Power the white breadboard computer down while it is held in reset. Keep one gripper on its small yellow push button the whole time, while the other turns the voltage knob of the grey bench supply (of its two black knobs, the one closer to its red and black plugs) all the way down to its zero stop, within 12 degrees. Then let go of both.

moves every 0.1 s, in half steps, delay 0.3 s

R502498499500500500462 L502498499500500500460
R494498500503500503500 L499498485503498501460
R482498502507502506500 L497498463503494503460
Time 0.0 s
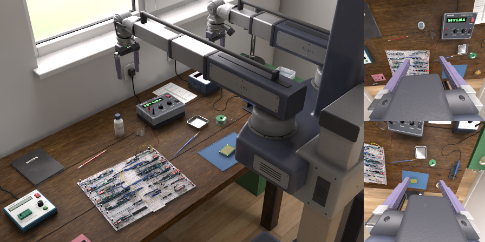C536 R533734691500600500573500569080e550671672 L441734660500600500573500569080e458671641

R465496502512502510500 L494496430507488506500
R451494505516504515500 L494496402510484509460
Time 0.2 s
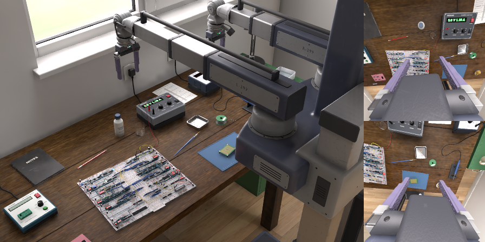C536 R533734691500600500573500569080e550671672 L441734660500600500573500569080e458671641

R443490506522504520500 L491494382511482513460
R439486507523504521500 L491494376512480515460
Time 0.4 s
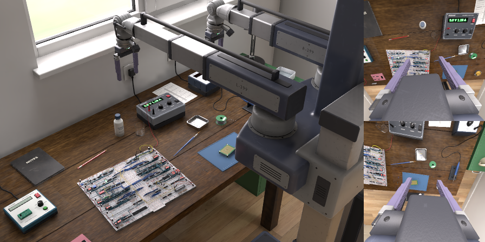C536 R531734691498600502573500568064e550671671 L440734656499600501571500570073e458671638

R440484509523504521500 L489492378509480514460
R438482510522504520500 L489492378509478514460
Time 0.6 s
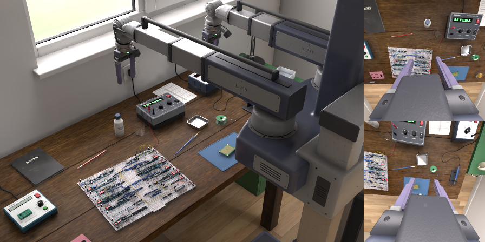C536 R526734692493599508574500567046e548671669 L440734646495600505567500574055e460671629

R440478509524504519500 L490492380509480514467
R437476508524504519500 L489490378510480516500
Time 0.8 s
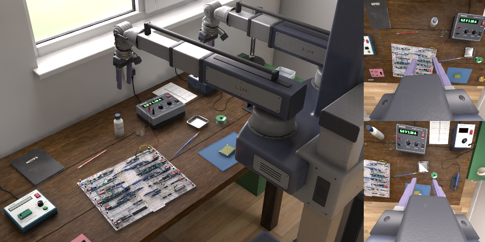C536 R520732692486598516575500566042e547671666 L439733634490599508562500579037e463671616

R440472509525504521500 L489490378508480516500
R438470510523504521500 L489488378508480516500
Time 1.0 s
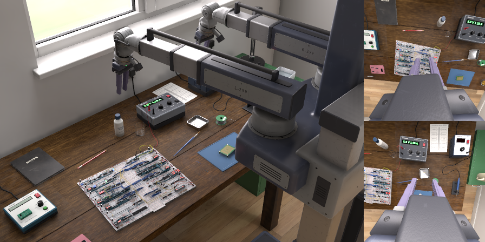C536 R514731694480595523576500565042e545671663 L438733623485598510556500583019e466671604

R440466509524506519500 L490488380507480514500
R438464510524506519500 L489486378507480514500
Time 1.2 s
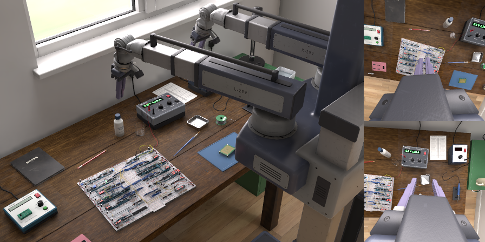C536 R508729694475592531577500564042e543671659 L437732611480597512551500586001e469671593

R440460509524504519500 L490484380506478515500
R440458509524504519500 L489484378504478518500
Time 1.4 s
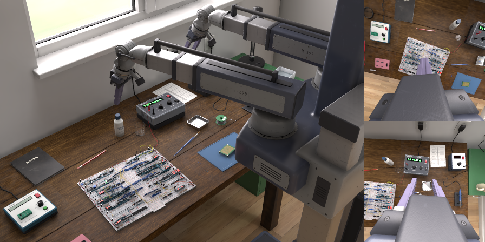C536 R502726695469587538578500563042e542671657 L436731600474596514545500589000e473671582

R440456509524504519500 L490482380504480518500
R438454510524504519500 L489482378504480518500
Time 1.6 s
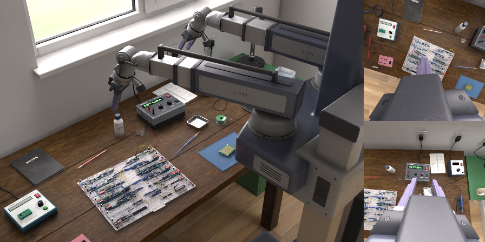C536 R496723696465582545579500562042e539671653 L435730588469594514539499592000e476671571

R438450510524504519500 L490482380504480516500
R438448510524504519500 L490480380504480516500
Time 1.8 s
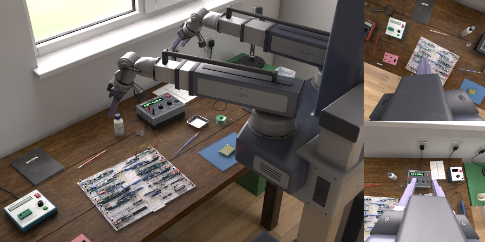C536 R490719697461576552580500560042e536671651 L434729577463592513532500595000e480671562

R446452509523504515500 L491482395501482515500
R458460507517502513500 L492484415500484513500
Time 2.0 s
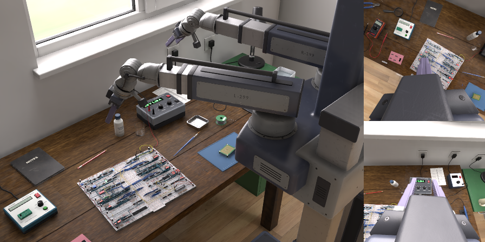C536 R484715698457569558580500559042e533671648 L433727565457589512526500596000e483671552

R474474505511502507500 L496488448501490508500
hold
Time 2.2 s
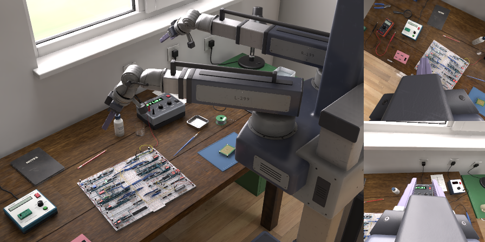C536 R478710699454562564581500558042e529671646 L432726554451587511520499598000e486671544

L501496496
hold
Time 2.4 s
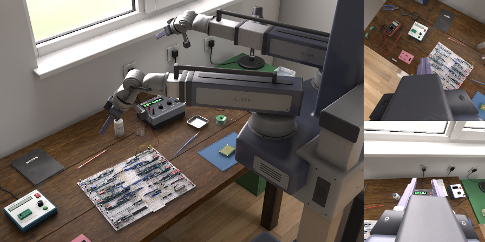C536 R475707699452557567582500558042e526671645 L431725546448585508516500599000e488671538

hold
hold
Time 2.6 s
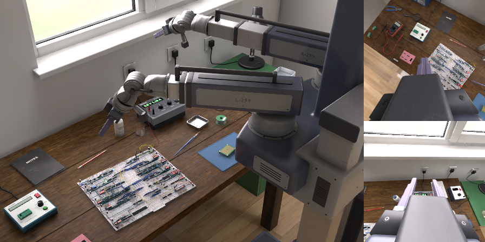C536 R473706699453555568582500557042e525671644 L431724545447584508515499599000e489671536

hold
hold
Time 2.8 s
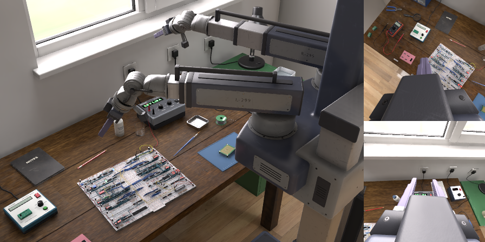C536 R474706699452555568582500557042e525671644 L431724545447584508515500599000e489671536

hold
L503498501
